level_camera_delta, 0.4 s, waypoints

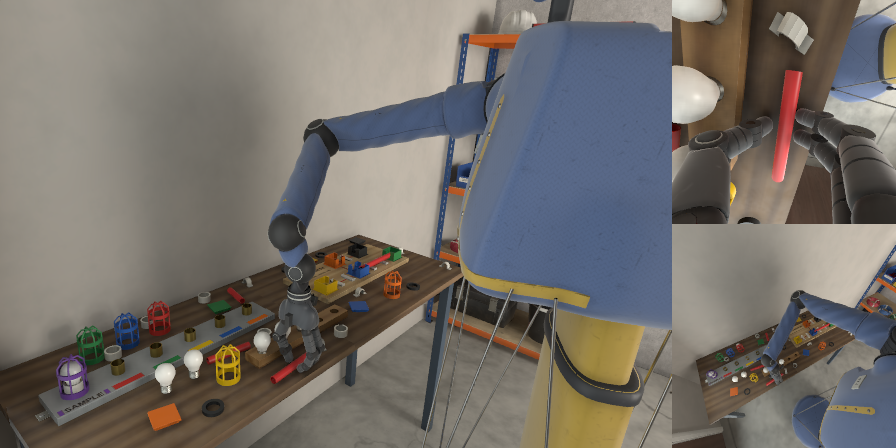R -66 723 1009, -1 100 0, 85 1 -53, 28, tips 0 -26 176, 15 24 177, -15 24 177. Base. Camera 744, 2 32 95, 100 -5 0

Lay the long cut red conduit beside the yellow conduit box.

R499501501500500500486t500508498i500494499m500494499 B500500500
